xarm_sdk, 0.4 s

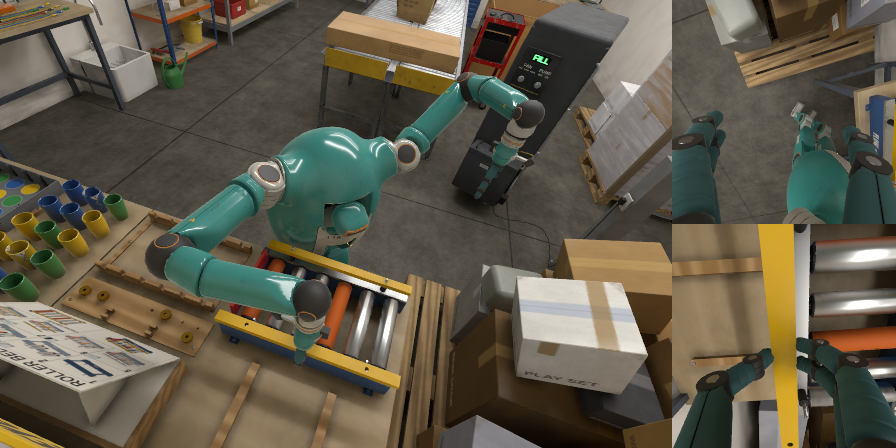R 447 -271 175, -2 2 -100, -71 70 2, 19, tips 0 -18 144, 12 18 146, -12 18 146. L 253 418 337, 0 0 -100, 45 -89 0, 126, tips 0 75 145, 12 -74 147, -12 -74 147. Base. Camera 697 -421 930, -56 38 -73, 44 89 12
right.set_servo_cartesian([447.1, -270.9, 174.6, 178.6, 0.0, -134.7])
right.set_gripper_position(131)
right.move_thumb(0.0, -18.3, 144.4)
right.move_index(11.5, 18.2, 146.3)
right.move_middle(-11.5, 18.4, 145.9)
left.set_servo_cartesian([252.9, 418.3, 337.1, 179.9, 0.0, 26.6])
left.set_gripper_position(850)
left.move_thumb(0.0, 75.1, 145.4)
left.move_index(11.5, -74.1, 146.5)
left.move_middle(-11.5, -74.1, 146.5)
base.move(0.0, 0.0, 0.0)

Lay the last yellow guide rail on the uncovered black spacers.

right.set_servo_cartesian([443.8, -266.2, 169.7, 178.1, 0.0, -134.7])
right.set_gripper_position(33)
right.move_thumb(0.0, 10.4, 128.8)
right.move_index(11.5, -6.3, 135.4)
right.move_middle(-11.5, -4.3, 136.1)
left.set_servo_cartesian([253.2, 418.0, 337.1, 179.9, 0.0, 26.6])
